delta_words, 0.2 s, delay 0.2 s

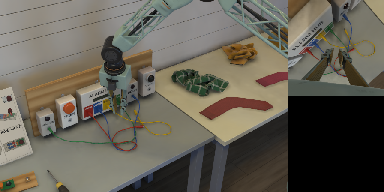R -108 1019 1401, 3 98 17, 97 2 -26, 23. Camera 1127, 1 56 83, 100 -1 0

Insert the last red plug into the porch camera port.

R right 25 down 1 near 6 tipnear 1 cw 18 close 1
